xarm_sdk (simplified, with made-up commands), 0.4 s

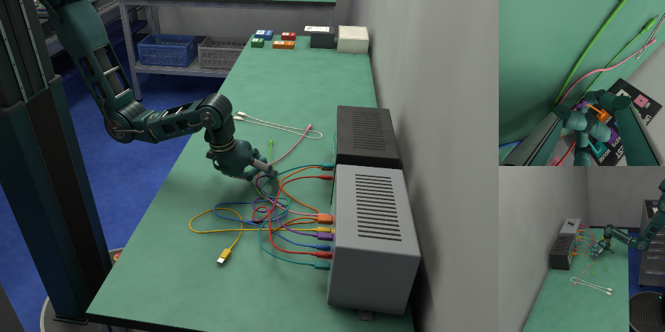R 541 -16 871, 64 41 -65, 55 36 76, 24, tips 0 29 107, 12 7 151, -15 9 152. Base. Camera 660 -893 1488, -15 82 -56, 98 18 -1
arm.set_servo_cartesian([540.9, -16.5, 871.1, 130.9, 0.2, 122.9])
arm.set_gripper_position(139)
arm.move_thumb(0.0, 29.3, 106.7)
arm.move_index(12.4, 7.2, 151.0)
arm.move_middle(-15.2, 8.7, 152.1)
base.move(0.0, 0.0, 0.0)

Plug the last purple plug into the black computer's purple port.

arm.set_servo_cartesian([530.1, -29.6, 864.0, 130.9, 0.2, 123.4])
arm.set_gripper_position(55)
arm.move_thumb(0.0, 29.4, 106.7)
arm.move_index(2.2, 1.6, 145.6)
arm.move_middle(-4.9, 2.8, 146.4)
base.move(0.1, 0.0, 0.0)
